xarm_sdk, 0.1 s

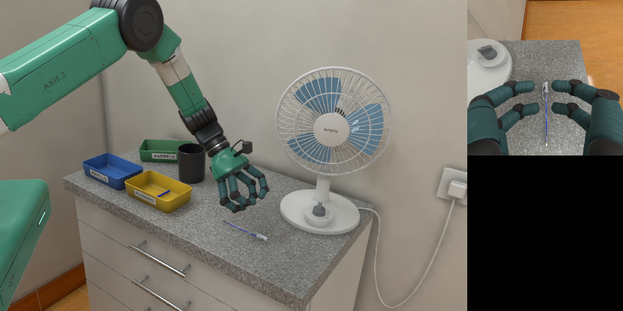R 570 281 81, 49 -48 -73, -70 -72 1, 21, tips 18 -21 130, 18 17 129, -18 16 129, -18 -16 129. Camera 372 -507 573, 16 90 -41, 99 -16 4
arm.set_servo_cartesian([570.0, 280.9, 81.5, 179.3, -43.3, -43.8])
arm.set_gripper_position(144)
arm.move_thumb(18.4, -20.8, 129.7)
arm.move_index(18.4, 16.5, 129.2)
arm.move_middle(-18.4, 16.5, 129.2)
arm.move_ring(-18.4, -16.2, 129.2)

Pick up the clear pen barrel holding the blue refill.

arm.set_servo_cartesian([570.6, 285.1, 78.3, 179.8, -43.7, -44.7])
arm.set_gripper_position(152)
arm.move_thumb(18.4, -20.0, 130.5)
arm.move_index(18.4, 18.4, 130.3)
arm.move_middle(-18.4, 18.4, 130.3)
arm.move_ring(-18.4, -19.7, 130.8)
